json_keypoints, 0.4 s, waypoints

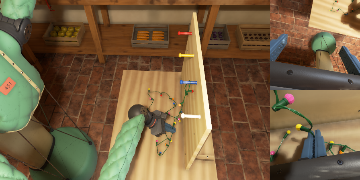R 832 -43 876, 77 0 -64, 6 -100 7, 2. L 656 344 1376, 0 0 -100, 0 -100 0, 110. Camera 745 -472 1777, -10 59 -80, 99 10 -6
{"right": {"points": [739.4, -43.4, 952.9, 831.1, -32.0, 875.5, 832.5, -53.8, 877.0]}, "left": {"points": [656.1, 344.4, 1496.5, 656.0, 279.3, 1376.6, 655.9, 409.3, 1376.4]}}

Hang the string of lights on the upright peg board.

{"right": {"points": [733.9, -40.7, 955.5, 826.1, -30.2, 878.8, 827.5, -50.1, 880.4]}, "left": {"points": [655.9, 344.2, 1496.5, 655.9, 279.2, 1376.5, 655.8, 409.2, 1376.5]}}
